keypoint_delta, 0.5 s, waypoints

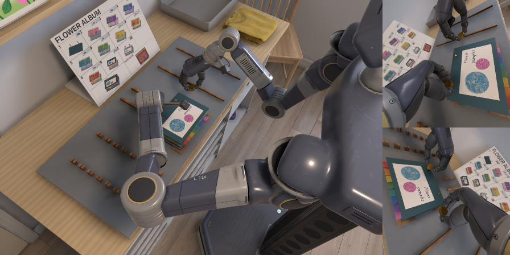R 63 835 756, 0 100 0, -99 0 -14, 18, tips 15 30 124, 24 64 125, 6 63 125, -11 43 56, -22 41 51. L -56 845 621, 0 100 0, 1 0 -100, 18, tips 15 -29 124, 24 -62 125, 6 -62 125, -10 -42 56, -22 -42 51. Base. Camera 941, 6 83 56, 100 -7 0

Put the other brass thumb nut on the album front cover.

R440509462483499504514499495t501511497i499495499m500495498r500500500l501499501 L500500500500500515500500485t501488496i499505498m500506498r500500500l500500500 B500500500
